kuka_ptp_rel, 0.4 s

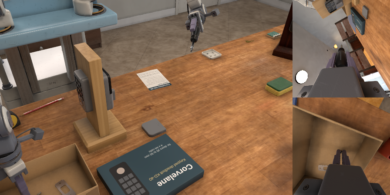R joints 7 72 58 0 51 68, 845 -255 34, -1 0 -100, -97 -26 0, 5. L joints 66 63 91 72 99 93, 644 447 237, 72 -69 1, 25 26 -93, 29. Torso joints 726. Camera 1365 -194 649, -69 41 -60, 52 86 -1

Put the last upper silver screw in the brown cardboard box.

R: PTP_REL {A1 0.01, A2 1.03, A3 -0.68, A4 0.00, A5 -0.35, A6 -0.01}
R: GRIP(0.1)
L: GRIP(18.9)
